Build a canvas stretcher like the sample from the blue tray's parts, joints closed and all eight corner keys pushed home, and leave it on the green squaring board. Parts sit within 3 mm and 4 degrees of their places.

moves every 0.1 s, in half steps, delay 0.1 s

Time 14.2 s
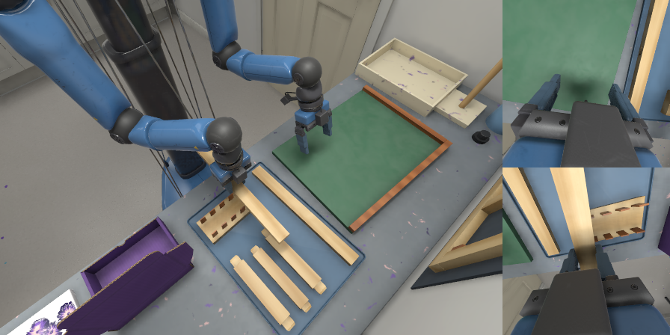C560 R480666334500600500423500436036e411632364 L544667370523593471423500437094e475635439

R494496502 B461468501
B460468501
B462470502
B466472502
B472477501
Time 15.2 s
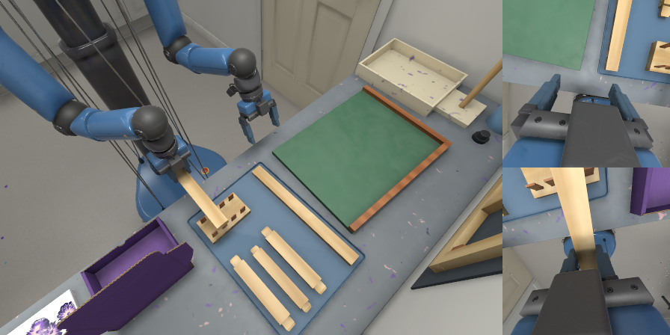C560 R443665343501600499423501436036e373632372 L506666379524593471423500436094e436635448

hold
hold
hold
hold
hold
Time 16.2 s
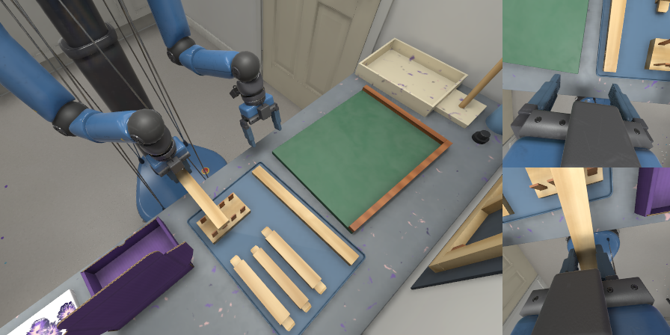C560 R442665343509599507424511436036e371633372 L506667375521594472416502445094e438635446

R462480494541500453500 L467502412518564498460
R462478496541500451500 L469504410520568500460
R466480498537500456500 L471504412520568500460
R472482498530500466500 L471504412518568500500
R480486500522500476500 L471502412518568500500
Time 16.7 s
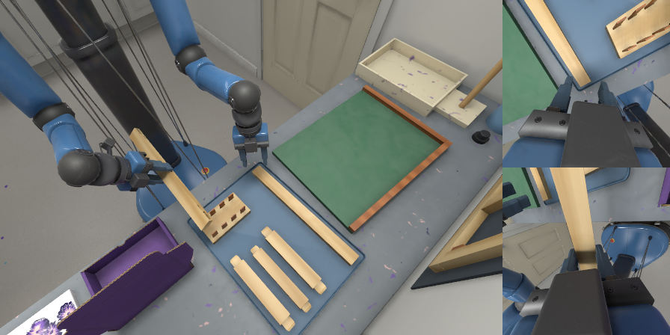C560 R432660342548578540440562450036e355635377 L497668351507598481400508505043e449631429

R490492500512500486500 L471502412518568500500
R496498500 L473502414518566500500
L473504418516564500500
L475508424514560500500
L483526448510540500500
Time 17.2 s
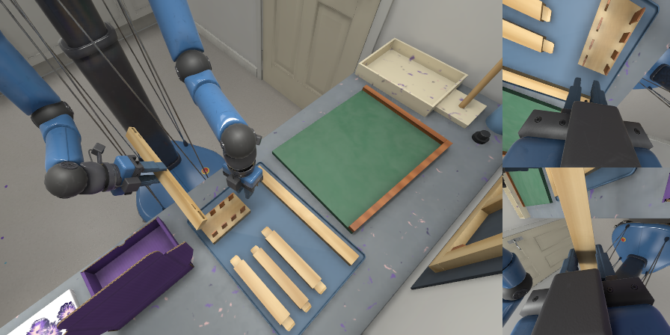C560 R430658342555571545446571455036e353635379 L489669327500600496423502564022e456620404

L492538476506520500500
L498530494502508500500
hold
hold
hold
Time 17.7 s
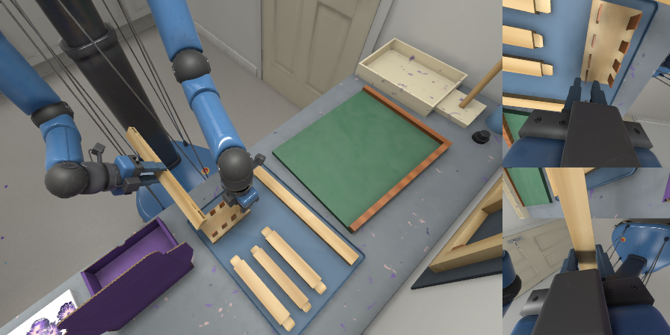C560 R430658342554571545446571454036e353635379 L487675322500600501434499575022e457614395

hold
hold
hold
R498500502
hold
R500500500
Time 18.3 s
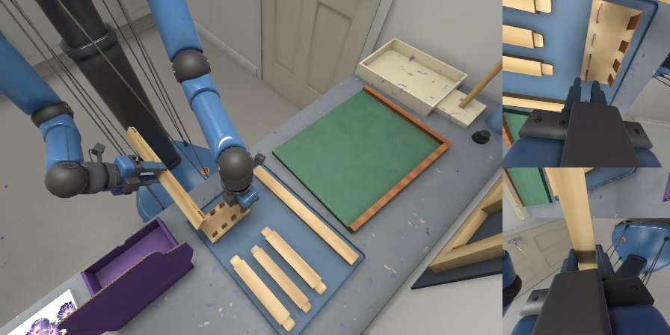C560 R430659342554571545446571454036e353635379 L487675322500600500433499575022e457614395

hold
hold
L498518500500500498500
L498534500
L496536500
L498528498
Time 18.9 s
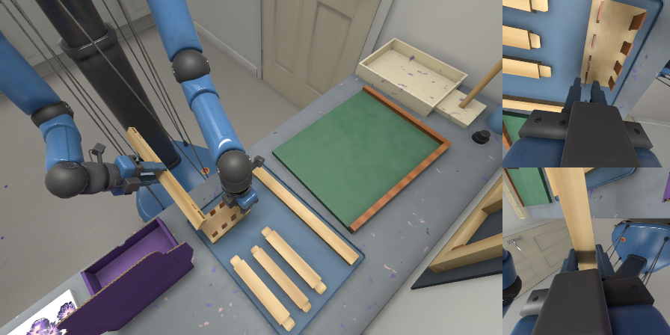C560 R430659342554571545446571454036e353635379 L487679322500600501433500575022e457614395

L498516500
hold
hold
hold
L500500500500500500478
hold
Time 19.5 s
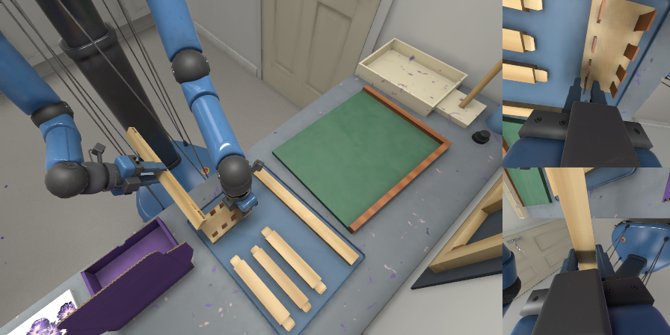C560 R430659342554571545446571454036e353635379 L487683322500600500433500575022e457613395

hold
hold
hold
hold
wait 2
L500478500
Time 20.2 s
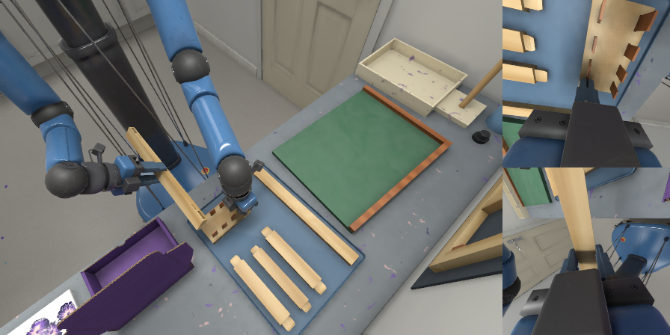C560 R430659342554571545446571454036e353635379 L487683322500600500433500575002e457613395

L500452502
L496426502500492504500
L490414504502480512500
L480428504502462522500
L474450504502448532500
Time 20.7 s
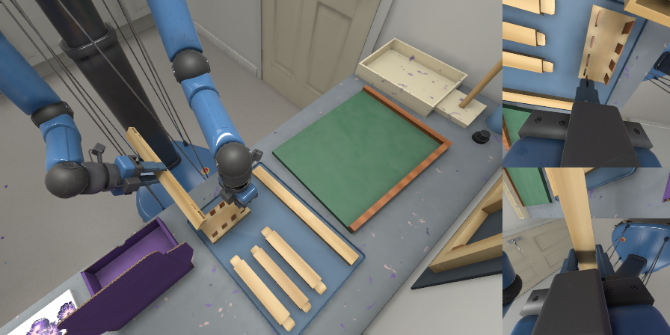C560 R430659342554571545446571454036e353635379 L485667322495600500426496567002e458613395

L472462504502442536500
L470462502502440536500
L470462502502440536500
L472462502502442536500
L472462502502442536500
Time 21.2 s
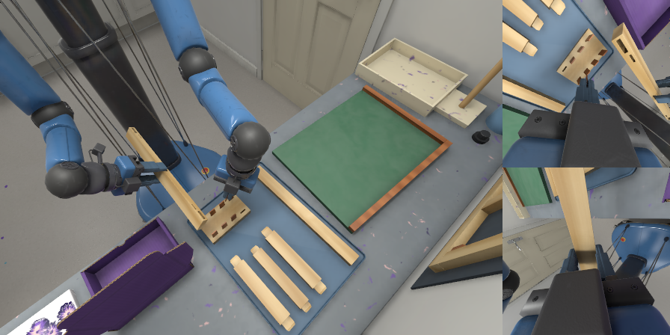C560 R430659342554571545446571454036e353635379 L478657323467594492408470524002e461614398

L472460500500440536500
L474460500500440536500
L476460498502442536500
L476464498502444534500
L476470494500448532500
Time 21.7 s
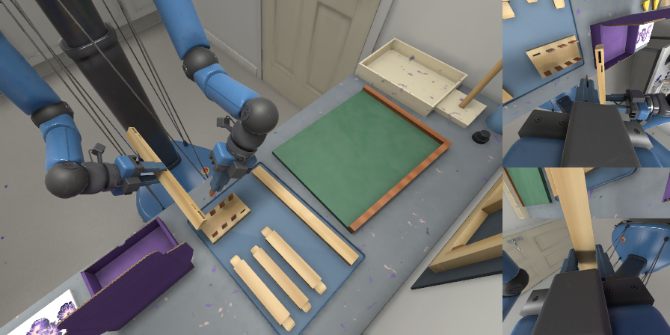C560 R430659342554571545446571454036e353635379 L471646323448580470424440474002e461620407

L474494488500464522500
L472516480500482510500
L480518484500494504500
hold
hold
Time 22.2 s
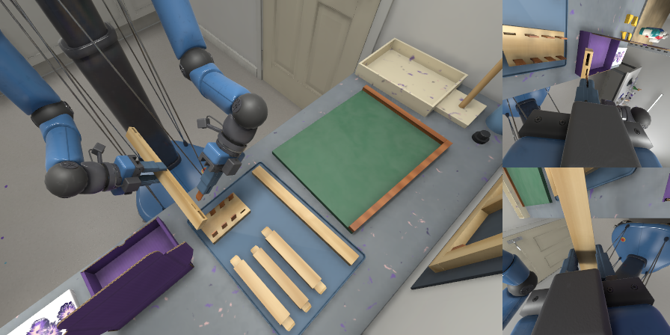C560 R430659342554571545446571454036e353635379 L464645320446571455445429455002e456624413

hold
hold
hold
L496504494
L492510490
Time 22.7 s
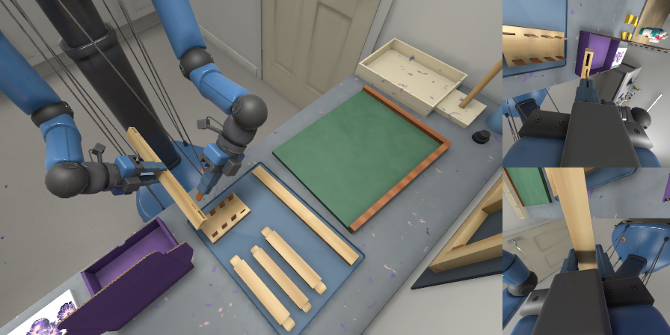C560 R430659342554571545446571454036e353635379 L464645320446571455445429455002e456624413

L490512490
L492510492
L494508494
L496506496
L494506496
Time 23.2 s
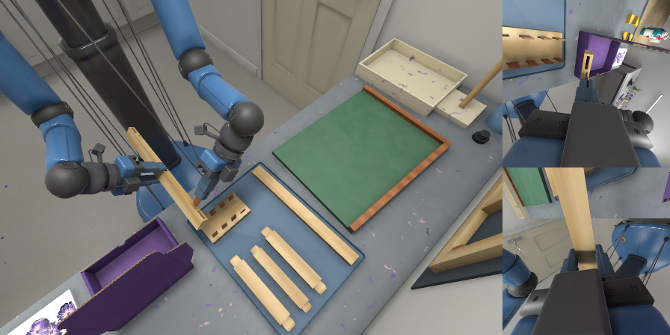C560 R430659342554571545446571454036e353635379 L462648317446571455445429455002e456624412

L494506496
R500498500500498500500 L496506498
R500498500498496498500 L496504498
R500498502496496496500 L496504496
R500498502496494494500 L494506496
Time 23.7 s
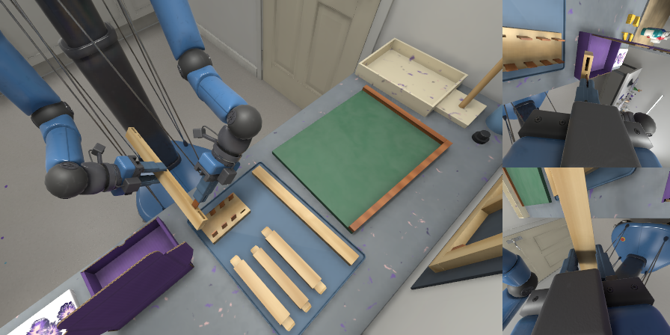C560 R430659342554571545446570454036e353635378 L461650317446571455445429455002e455624412

L494506496
R502496502496494494500
hold
R502496502498494496500
R502494502500496498500 L498502500
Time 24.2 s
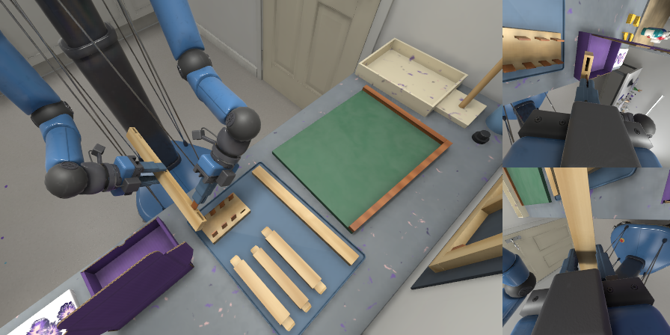C560 R430659342554571545447570453036e352635379 L460650316446571455445429455002e455624412

R502494502500500498500 L500500502
R502496502500500500500 L500498502
R500498500502500500500 L502496504
R500498500
hold
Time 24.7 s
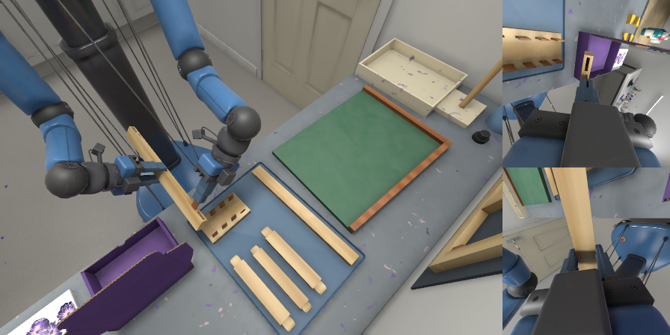C560 R430659342554570546446571454036e353635378 L461650316446571455445429455002e455624412

hold
L498500500500500500520
hold
hold
hold
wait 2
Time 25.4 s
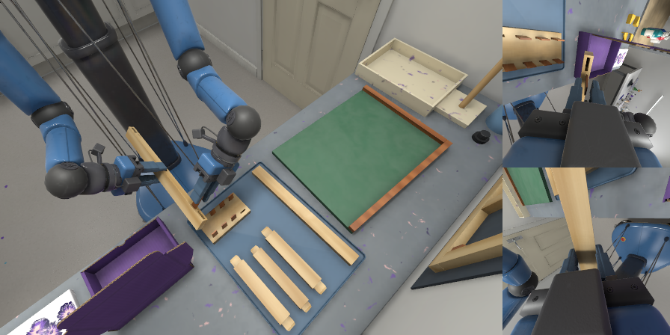C560 R430659342554570546446571454036e353635378 L461650316446571455445429455022e455624412

hold
hold
L512484510
L524470522500502498500
L530472530500516492500
R506498498500502500500 L532484534500532482500
